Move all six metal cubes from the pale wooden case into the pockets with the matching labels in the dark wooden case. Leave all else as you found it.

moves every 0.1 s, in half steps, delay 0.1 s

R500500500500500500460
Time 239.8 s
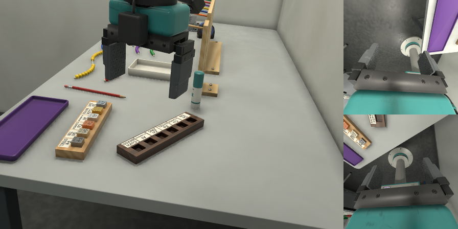C528 R496550365501600500589499454094 L386552430500600500589500455094

R495506507503498499460
R484516517504494500460
R468532535507488499460
R457544551512484496466
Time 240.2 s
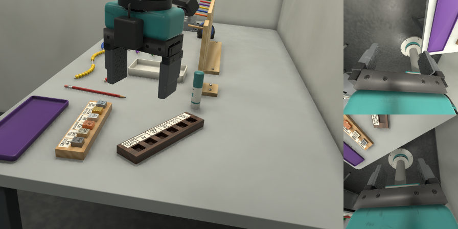C528 R494553368501600502590500457069 L386552430500600500589500455094

R447554560515482495500
R444556561517480496500
R444558563517480496500
R445558566517480496500
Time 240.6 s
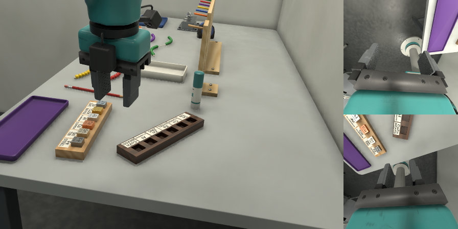C528 R482564381503599513596501471039 L386552430500600500589500455094

R444558568517478496500
R443556565517478496500
R448556558515482495500
R459552548512486496500
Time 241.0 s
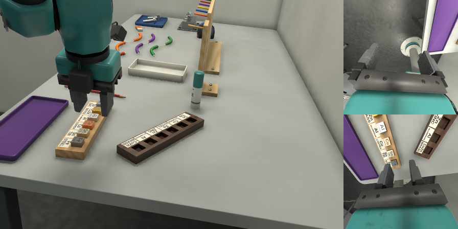C528 R470577395503597525599501486039 L386552430500600500589500455094

R471546533509490499500
R484540517506494500500
R495528507
R499510502
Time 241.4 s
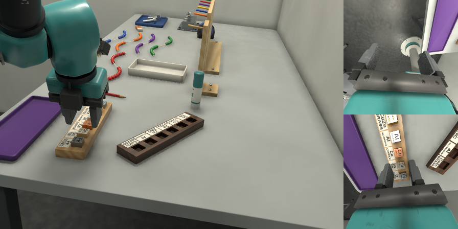C528 R464587401502595530600500493039 L386552430500600500589500455094

hold
R500500500
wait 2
R500502500500500500489
R499512502
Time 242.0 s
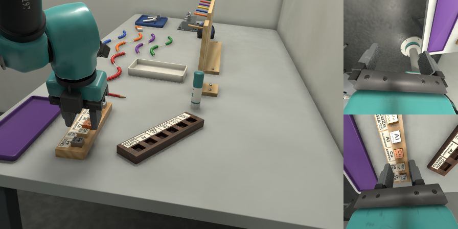C528 R464587401502595530600500492039 L386552430500600500589500455094

R498522504
R498524504
R500520500
R500514500
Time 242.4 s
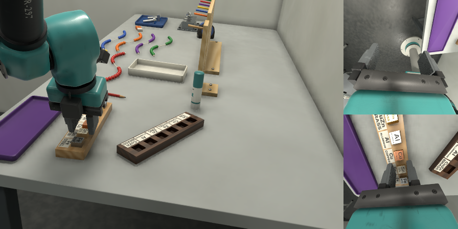C528 R464591402502595530600500492028 L386552430500600500589500455094

hold
R500500500
R500498500500498500471
hold
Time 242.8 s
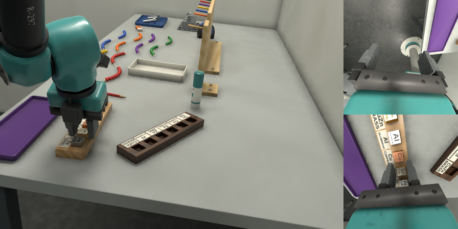C528 R464593402502595530600500492028 L386552430500600500589500455094

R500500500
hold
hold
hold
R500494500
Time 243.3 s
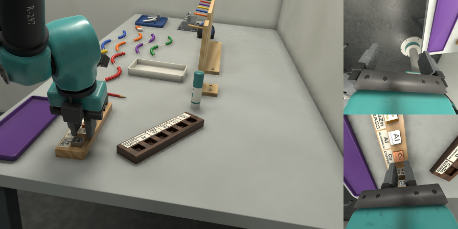C528 R464592402502595530600500493019 L386552430500600500589500455094

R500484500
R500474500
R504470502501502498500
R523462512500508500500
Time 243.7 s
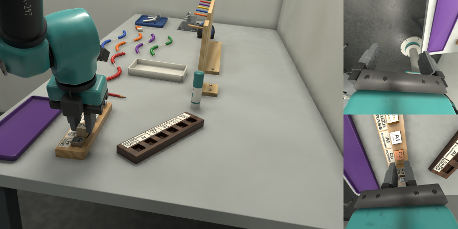C528 R464589401502595531600500493019 L386552430500600500589500455094

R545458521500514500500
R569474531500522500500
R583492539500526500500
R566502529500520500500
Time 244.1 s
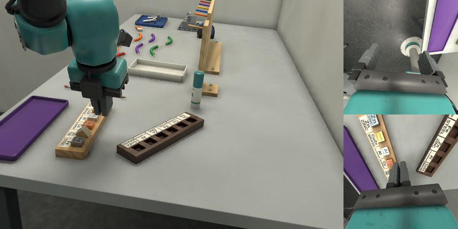C528 R476582407506595530598500480000 L386552430500600500589500455094

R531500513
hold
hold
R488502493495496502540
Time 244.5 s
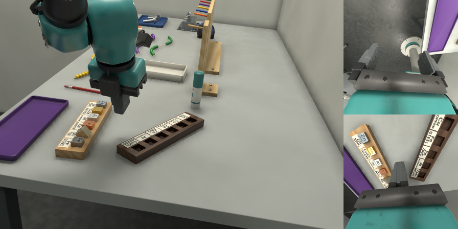C528 R482582410508595530597500474000 L386552430500600500589500455094

R473502487488492504540
R457504478480488502540
R443508470472482504500
R439510468470482505500
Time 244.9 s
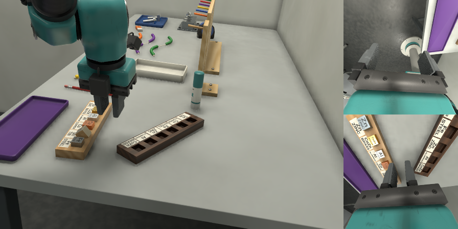C528 R475583406504598519598500481026 L386552430500600500589500455094

R442512472470482505500
R459520479479488504500
R475526487488492502500
R490520494494496500500
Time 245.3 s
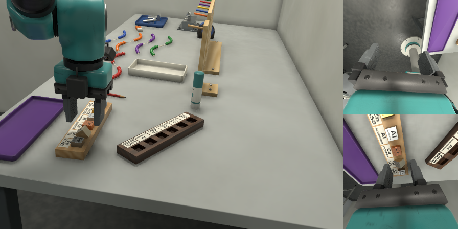C528 R465586400500600502600500492044 L386552430500600500589500455094

hold
hold
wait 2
R502508501500500500491
R503516499
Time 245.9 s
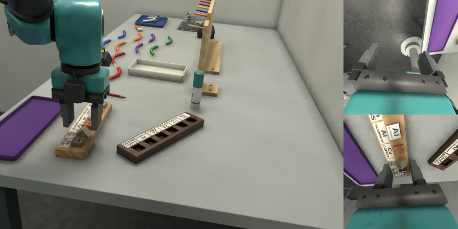C528 R464588400500600500600500493044 L386552430500600500589500455094

R503520499
R500518500
R500518500
R500516500
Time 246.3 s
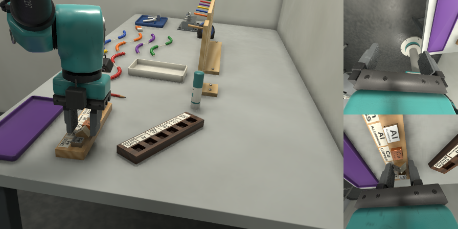C528 R464592400500600500600500493035 L386552430500600500589500455094

hold
hold
R500500500500500500465
hold
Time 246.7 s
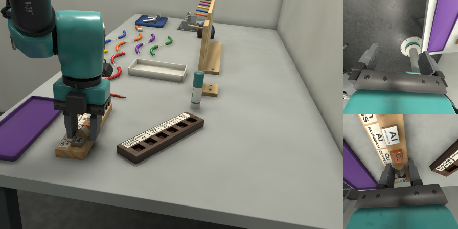C528 R464594400500600500600500493035 L386552430500600500589500455094

hold
hold
hold
hold
R500492500
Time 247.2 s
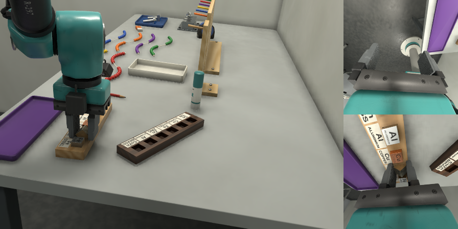C528 R464594400500600500600500493026 L386552430500600500589500455094

R500486500
R499480502
R497482501501500503500
R494488500501500509500
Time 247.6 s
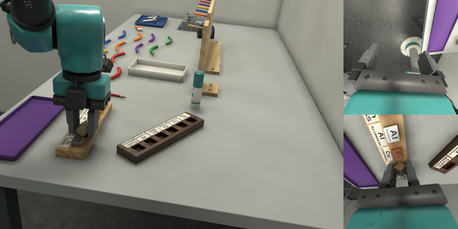C528 R464591400500600500600500493026 L386552430500600500589500455094

R487498499500500515500
R480502501502502522500
R475502503503500529500
R479500504503500529500
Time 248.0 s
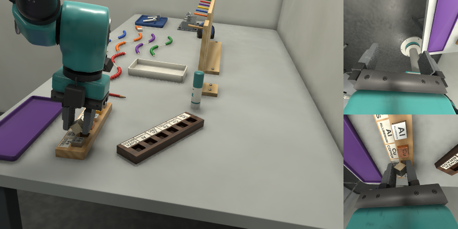C528 R461590400487599501599513493026 L386552430500600500589500455094

R484500502502500522500
R491504501501500513500
R496508500500500506515
R498508499
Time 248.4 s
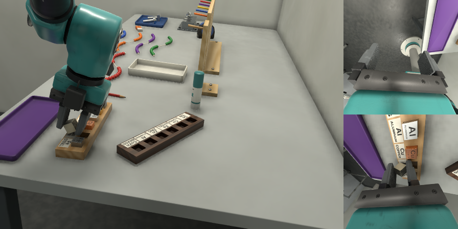C528 R458591400473596502596527494027 L386552430500600500589500455094

hold
R500500500
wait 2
R502498501505502493500
R504496502512502488500
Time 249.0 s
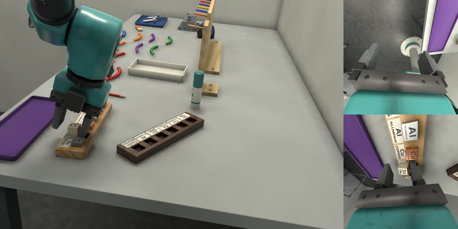C528 R458592400472596502596528493041 L386552430500600500589500455094

R505492504518504482500
R507492505523506477500
R507492505524506473500
R507498505524504473500
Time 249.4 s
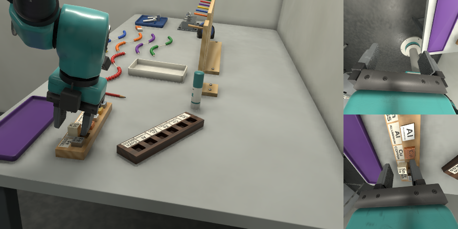C528 R459590401485598515598516493041 L386552430500600500589500455094

R505498504520504478500
R501500503515504485500
hold
R500500500503500497500
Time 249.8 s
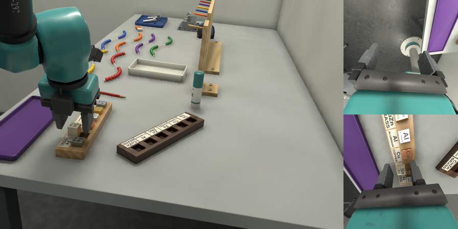C528 R460590402502596529600501491041 L386552430500600500589500455094

hold
R502500501500500500460
R502502501500500500460
R500500500500500500463
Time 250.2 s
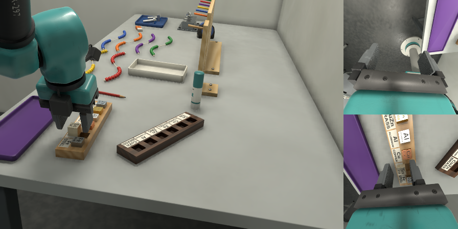C528 R460590402503595530600500491036 L386552430500600500589500455094

hold
R500500500
hold
hold
hold
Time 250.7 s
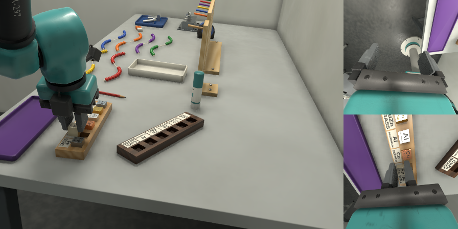C528 R460590402503595530600500491019 L386552430500600500589500455094

R500492500
R500484500
R500474500
R506470502500502500500
R530472512500508500500
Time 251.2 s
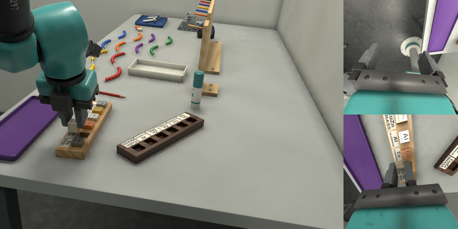C528 R460587402503595530600500491019 L386552430500600500589500455094

R557478524500516500500
R581488534500522500500
R592496538500526500500
R598500541500528500500
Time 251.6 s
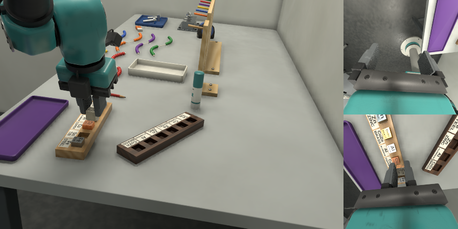C528 R471582407506595530598500481019 L386552430500600500589500455094

R596500540501526498500
R598502541501526498500
R599502539500528500500
R597500538500528500500
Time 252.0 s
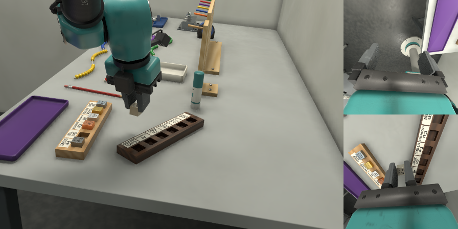C528 R492582415512595528592500461019 L386552430500600500589500455094

R594500539501526498500
R589504537501524498500
R578510532501522498500
R552520521501516498500
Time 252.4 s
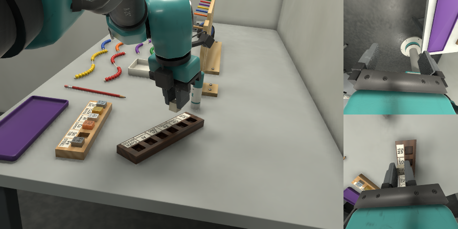C528 R513582424517595525583500444019 L386552430500600500589500455094

R528526511
R510518506
R503506503500502500500
R500500500
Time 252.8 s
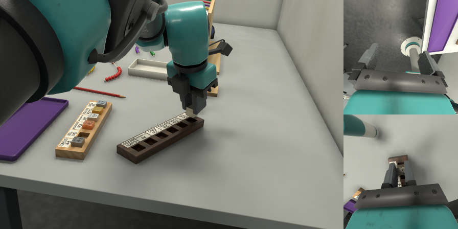C528 R520587427519595524578500438019 L386552430500600500589500455094

hold
hold
hold
R498508499
R501516498
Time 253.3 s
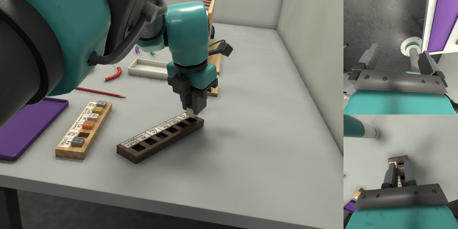C528 R520587427519595524578500437019 L386552430500600500589500455094

R501520498
R501516498
R500516500
R500514500
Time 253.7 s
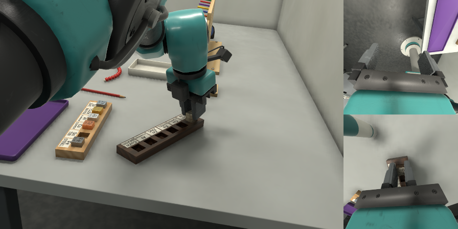C528 R520590427519595524578500437019 L386552430500600500589500455094

R500508500
hold
hold
R500502500502500501510
hold
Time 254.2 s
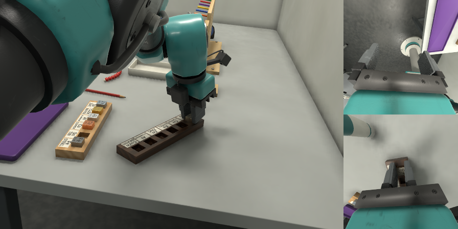C528 R520592427519595524578500437019 L386552430500600500589500455094

R500500500500500500500
R500500500
hold
hold
hold
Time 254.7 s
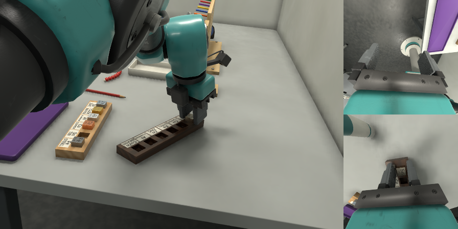C528 R520592427519595524578500437029 L386552430500600500589500455094

R500484500500500500511
R496466498500498500500
R479454493497492501500
R454460485496486500500
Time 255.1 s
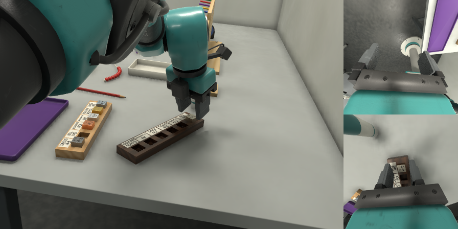C528 R519588426519595524579500438040 L386552430500600500589500455094

R427472478495478502500
R409490473492472503500
R404500471492470503500
R403500468492470503500
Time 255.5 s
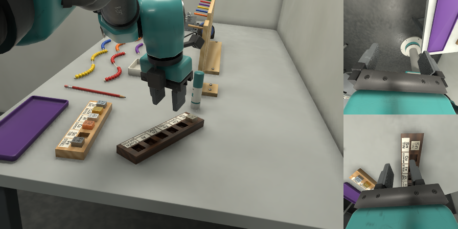C528 R503583421513596523588499453040 L386552430500600500589500455094

R405500469491470505500
R401500468490470504500
R403500468490470504500
R406502472492470503500
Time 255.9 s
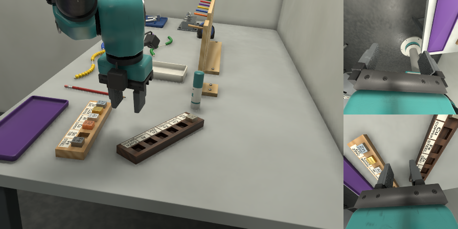C528 R482583414506598518597498474040 L386552430500600500589500455094

R419512475494474504500
R439522481494480504500
R464530487495488502500
R483530493
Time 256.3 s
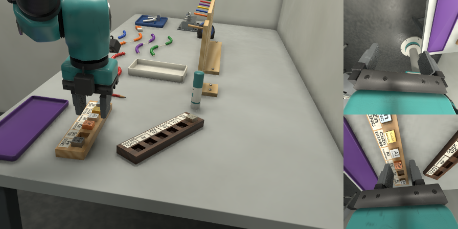C528 R466587409501599514600500492040 L386552430500600500589500455094

R494520498500498500500
hold
hold
R500500500
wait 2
R500506500500500500489
